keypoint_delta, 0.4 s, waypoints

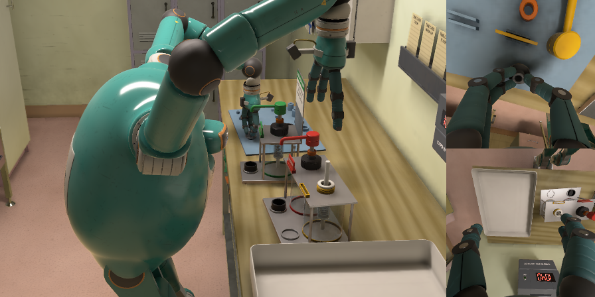R 201 419 1059, 0 100 0, -13 0 99, 126, tips 0 -75 146, 12 74 147, -12 74 147. L 98 830 1876, 1 100 0, 36 0 -93, 11, tips 0 13 145, 12 -15 147, -12 -15 146. Base. Camera 868, 0 43 90, 100 0 0

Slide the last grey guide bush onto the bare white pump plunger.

R500500500501499500501499500 L498449493497500510505500490t500495498i500505498m500504498 B500500500
